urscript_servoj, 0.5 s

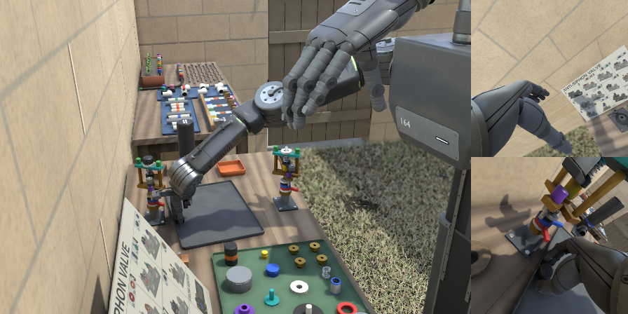R joints 73 19 -118 34 72 -72 119, 620 -355 871, 0 0 -100, 1 -100 0, 36, tips 12 15 105, 20 64 105, 5 64 105, -8 34 55, -18 33 50. L joints 153 53 -130 85 108 -73 24, 542 340 1389, 0 0 -100, -100 0 0, 81, tips 13 10 103, 18 -89 104, 3 -90 105, -11 -90 102, -24 -88 86. Torso joints 836. Base. Camera 757 708 1522, -26 -88 -40, -96 29 -3
servoj([1.2705, 0.3361, -2.0560, 0.5858, 1.2486, -1.2510, 2.0832]) # right
rq_move(140) # right
set_thumb([0.012, 0.015, 0.105]) # right
set_index([0.020, 0.064, 0.105]) # right
set_middle([0.005, 0.064, 0.105]) # right
set_ring([-0.008, 0.034, 0.055]) # right
set_little([-0.018, 0.033, 0.050]) # right
servoj([2.6630, 0.9184, -2.2726, 1.4778, 1.8796, -1.2716, 0.4175]) # left
rq_move(0) # left
set_thumb([0.013, 0.010, 0.103]) # left
set_index([0.018, -0.089, 0.104]) # left
set_middle([0.003, -0.090, 0.105]) # left
set_ring([-0.011, -0.090, 0.102]) # left
set_little([-0.024, -0.088, 0.086]) # left
set_torso([0.836])
set_base([0.000, 0.000, 0.0000])

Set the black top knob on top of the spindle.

rq_move(227) # right
set_thumb([0.013, 0.024, 0.105]) # right
set_index([0.020, 0.054, 0.105]) # right
set_middle([0.005, 0.056, 0.105]) # right
set_little([-0.018, 0.033, 0.051]) # right
set_base([0.000, 0.000, -0.0001])
